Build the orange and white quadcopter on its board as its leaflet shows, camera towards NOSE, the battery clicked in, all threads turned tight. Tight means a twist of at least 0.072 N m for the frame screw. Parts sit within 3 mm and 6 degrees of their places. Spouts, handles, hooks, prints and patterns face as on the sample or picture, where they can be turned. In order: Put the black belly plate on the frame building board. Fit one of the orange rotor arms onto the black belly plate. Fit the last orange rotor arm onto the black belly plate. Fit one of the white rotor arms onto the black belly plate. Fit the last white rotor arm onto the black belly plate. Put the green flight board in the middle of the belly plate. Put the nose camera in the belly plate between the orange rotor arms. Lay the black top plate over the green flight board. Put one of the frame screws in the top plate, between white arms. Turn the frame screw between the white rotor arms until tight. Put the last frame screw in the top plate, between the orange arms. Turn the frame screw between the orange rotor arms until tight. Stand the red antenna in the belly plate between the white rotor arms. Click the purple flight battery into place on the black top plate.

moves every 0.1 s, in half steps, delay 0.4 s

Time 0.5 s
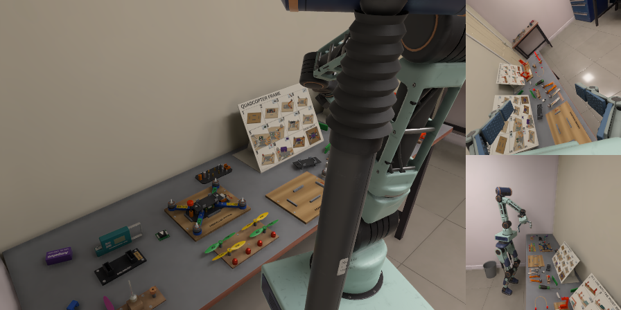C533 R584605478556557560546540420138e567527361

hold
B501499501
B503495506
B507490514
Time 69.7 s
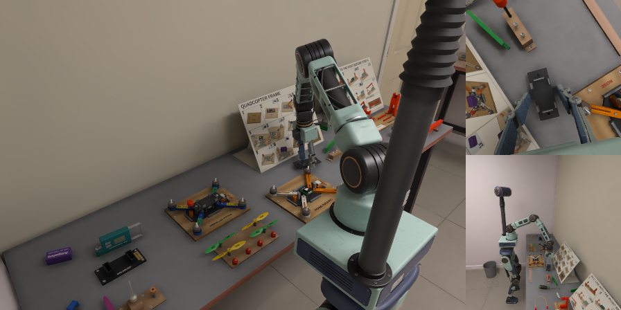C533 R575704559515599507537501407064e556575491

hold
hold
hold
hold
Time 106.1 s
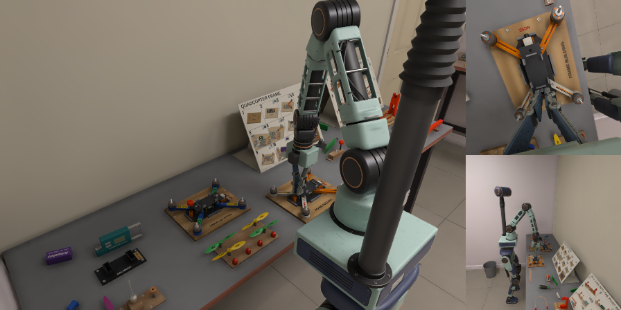C533 R555695498499600500545500411007e557545465

R500500497502484501500
R495500503500566500500
R495500506500604500500e460504492
R496500507500594500505
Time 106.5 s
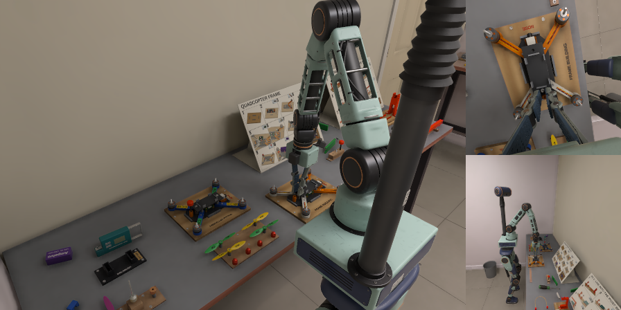C533 R556695498500600500579500439013e563544466

R499500502500518500500
R502500494500434500500
R506500492500396500500
R507500495500404500494
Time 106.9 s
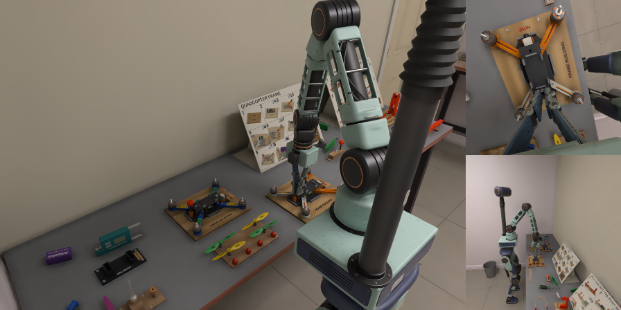C533 R555695498499600500545500411008e557544464

R500500500500482500500
R496500505500566500500
R494500508500604500500e461504493
R495500506500596500505
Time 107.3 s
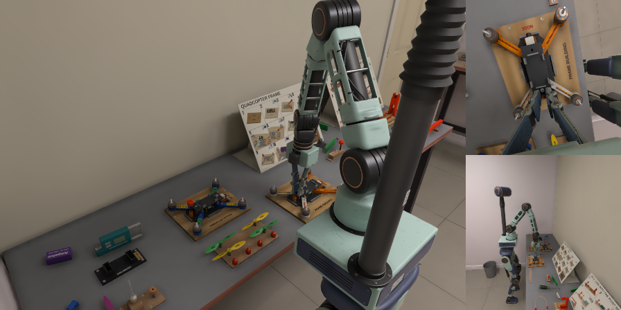C533 R556695498499600500580500439013e563544466

R499500502500516500500
R502500494500432500500
R505500494500396500500
R507498495500404500494
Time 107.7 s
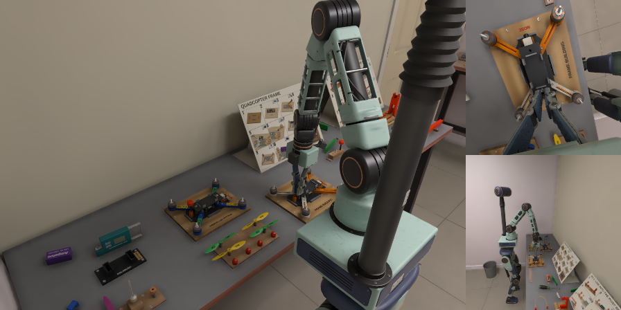C533 R555695499499600500545500411008e557545465

R501500498500482500500
R495500503500568500500
R492500506500602500500e461504493
R495500506500594500505
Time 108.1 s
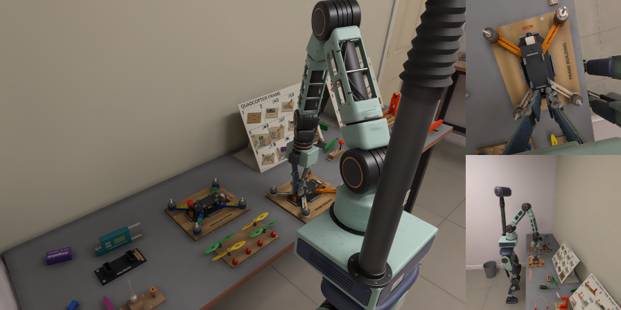C533 R556695498499600500580500440013e563544466

R499500502500518500500
R503500497500434500500
R507500495502398501500
R505500494502406501494
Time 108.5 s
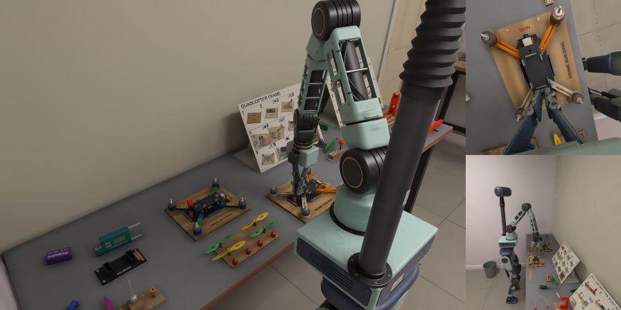C533 R555695499499600500546500411008e557544464

R501500498500482500500
R495500503500566500500e470502495
R495500506500604500500
R495500506500596500505
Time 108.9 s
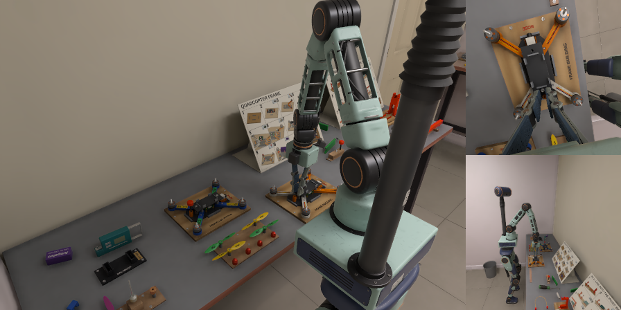C533 R556695498499600500580501439013e564544466

R499500502500518500500
R501500496500434500500
R505500494500398500500
R507500495500406500494
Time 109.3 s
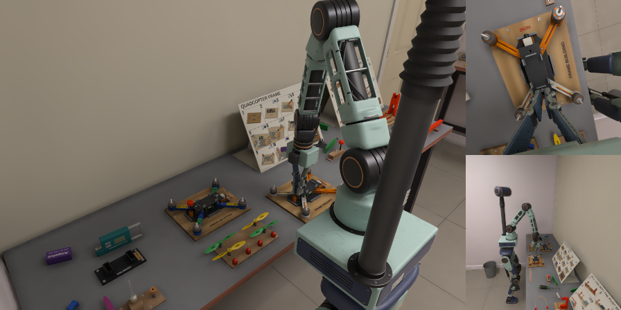C533 R555695499499600500545500411007e557544465

R501500498500482500500
R496500505500568500500
R495500506500604500500e460504492
R495500506500596500505e461504490
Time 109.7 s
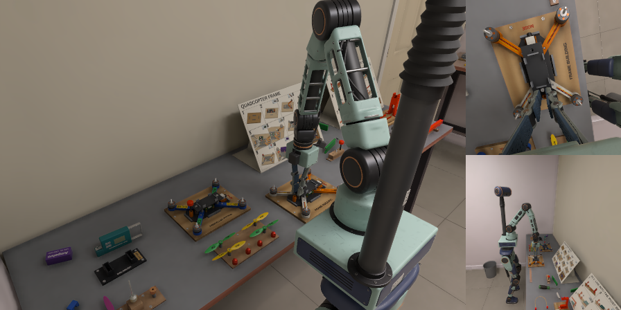C533 R556695498499600500580501440013e563544466

R499500502500516500500
R501500496500434500500
R505500494500398500500
R507500495500406500494
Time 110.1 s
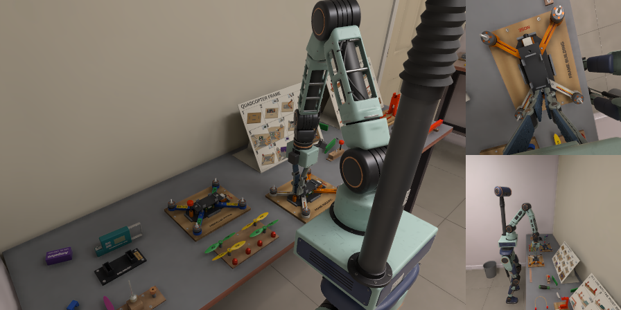C533 R555695498499600500545500411007e557544465

R501500498500484500500
R496500505500566500500
R494500508500604500500
R495500506501594498505e462504492
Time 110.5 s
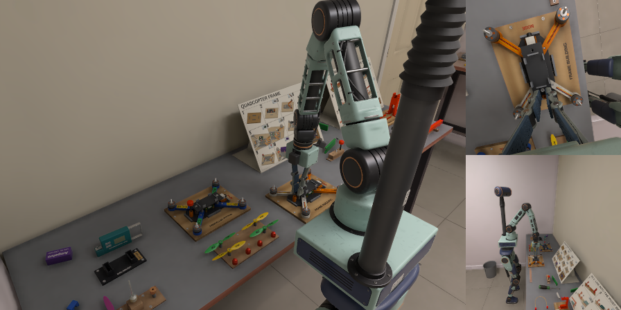C533 R556695498499600500579500439013e563544466

R499500502501516498500e484500494
R501500496500434500500
R506500492499396502500
R507500495500404500494
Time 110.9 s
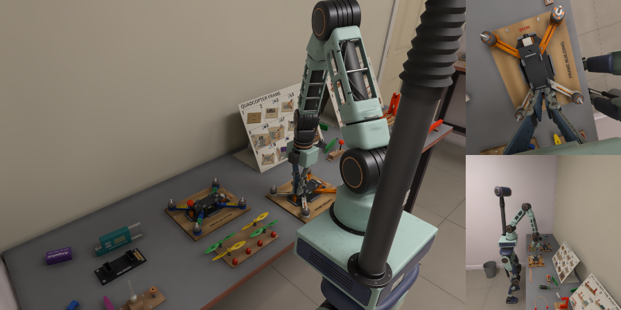C533 R555695499499600500545500411007e557545465

R500500500500484500500
R495500503500564500500e475502495
R495500506500594500500
R496500505500586500500
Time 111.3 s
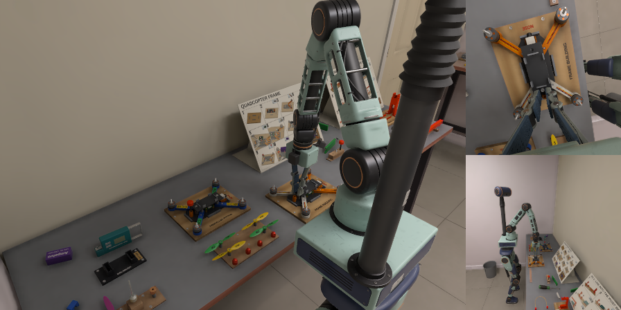C533 R556695498499600500580500439013e563544466

R497500503500550500500
R499500502500516500500
hold
hold
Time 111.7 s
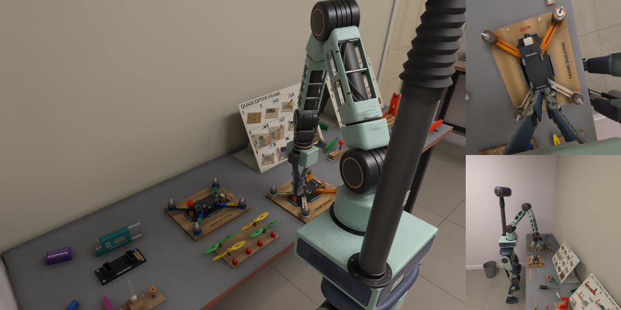C533 R555695498499600500549500413008e558545465

R500500497500462500505
R502500494500424500500
R504500495500406500500e526496504
R505500497502410501494
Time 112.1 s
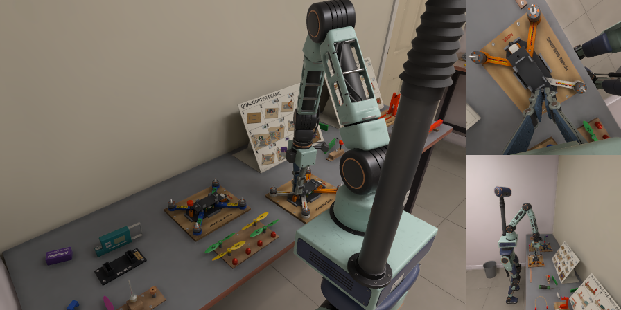C533 R555695499499600500535500406007e557545465

R501500498500484500500
R497500503500566500500
R493500505500604500500
R495498506500596500505e464504493
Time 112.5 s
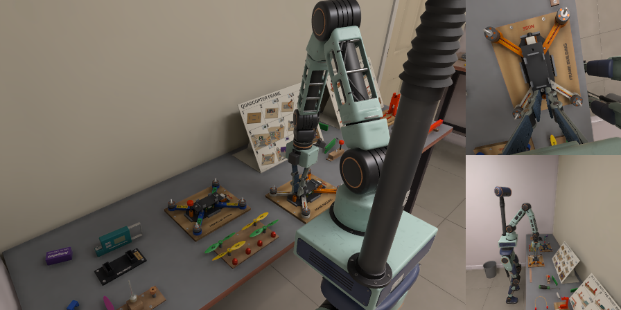C533 R555695498500600500579500439013e563544465

R499498502500516500500e488500498
R501500496500434500500
R508500494500396500500
R507500495500404500494
